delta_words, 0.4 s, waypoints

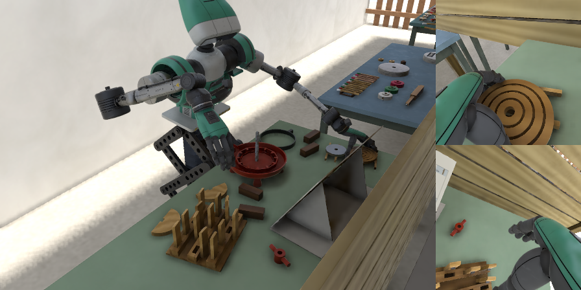R -14 589 922, 1 100 0, 53 -1 -85, 96, tips 15 -12 123, 21 106 124, 4 106 125, -13 107 122, -28 104 102. L 600 919 1402, 17 91 -39, -96 7 -26, 96, tips 15 22 118, 22 -117 118, 4 -114 121, -12 -110 120, -28 -107 101. Base. Camera 1695, -2 52 86, 100 3 0

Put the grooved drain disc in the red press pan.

R away 1 tipaway 0 L right 2 up 28 near 1 tipaway 0t499480506i499518506m501507502r500503501 B501500500
